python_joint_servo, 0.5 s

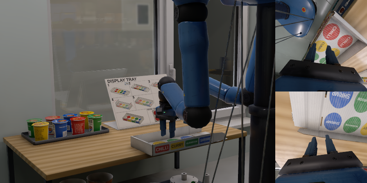R joints -14 6 102 0 -101 -6, 482 -116 897, 11 3 -99, -33 94 -1, 30. L joints -17 -16 124 3 -103 -51, 336 126 899, 7 -7 -99, 93 37 4, 34. Torso joints 750. Base. Camera -1017 1155 1357, 83 -54 -16, -54 -84 -2
right.servo_j([-0.242, 0.107, 1.776, 0.001, -1.767, -0.096])
right.gripper.move(0.030)
left.servo_j([-0.297, -0.274, 2.171, 0.050, -1.806, -0.887])
left.gripper.move(0.034)
torso.move(0.750)
base.move(0.000, 0.000, 0.000)

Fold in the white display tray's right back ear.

right.servo_j([-0.148, 0.226, 1.576, -0.011, -1.729, 0.139])
left.servo_j([-0.420, -0.282, 2.153, 0.063, -1.774, -1.096])
